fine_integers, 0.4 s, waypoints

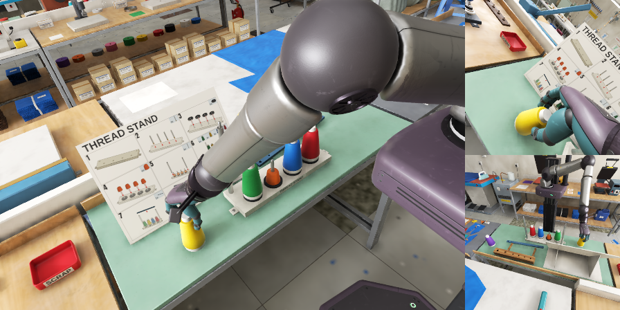R 388 472 95, 0 0 -100, 86 50 0, 41, tips 15 17 125, 24 73 126, 7 73 126, -10 40 66, -21 39 59. Base. Camera -110 528 690, 71 -29 -64, -46 -88 -11
38796,47166,9487,15653,27197,-22,4054,1519,1737,12476,2383,7255,12585,660,7327,12585,-978,4005,6598,-2137,3899,5933,0,0,0

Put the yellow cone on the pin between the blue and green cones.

38768,47098,9497,15654,27199,-29,2429,1516,2565,12271,2290,6845,12498,662,6769,12388,-978,4005,6298,-2037,3899,5633,-4,11,0
